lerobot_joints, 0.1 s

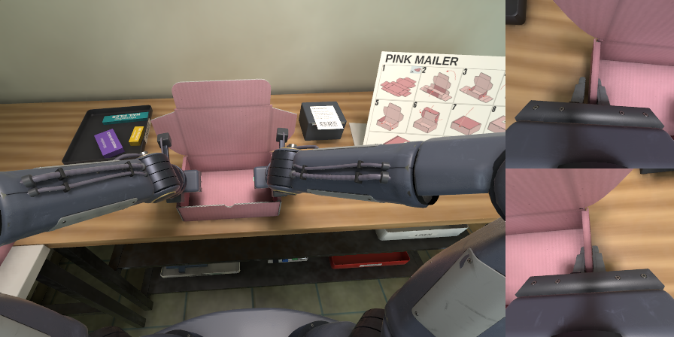R joints -36 18 -6 121 -64 34 76, 455 -80 29, 57 1 -82, 2 -100 0, 10. L joints -28 11 -10 125 -62 29 66, 450 152 28, 57 0 -82, 1 -100 0, 17. Torso joints 328. Base. Camera 50 -3 540, 66 -4 -75, -5 -100 0
{"right_j1.pos": -36.1, "right_j2.pos": 18.3, "right_j3.pos": -6.3, "right_j4.pos": 121.2, "right_j5.pos": -64.3, "right_j6.pos": 33.5, "right_j7.pos": 76.5, "right_grip.pos": 9, "left_j1.pos": -28.4, "left_j2.pos": 10.8, "left_j3.pos": -9.6, "left_j4.pos": 125.4, "left_j5.pos": -62.4, "left_j6.pos": 29.2, "left_j7.pos": 66.2, "left_grip.pos": 15, "t1.pos": 328.4, "forward.pos": 0.0, "left.pos": 0.0, "turn_left.pos": 0.0}

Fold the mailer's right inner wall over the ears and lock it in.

{"right_j1.pos": -35.5, "right_j2.pos": 15.6, "right_j3.pos": -5.2, "right_j4.pos": 121.0, "right_j5.pos": -60.8, "right_j6.pos": 35.4, "right_j7.pos": 72.2, "right_grip.pos": 31, "left_j1.pos": -27.9, "left_j2.pos": 7.8, "left_j3.pos": -8.9, "left_j4.pos": 125.3, "left_j5.pos": -59.0, "left_j6.pos": 31.0, "left_j7.pos": 61.7, "left_grip.pos": 31, "t1.pos": 328.7, "forward.pos": 0.1, "left.pos": -0.1, "turn_left.pos": 0.0}
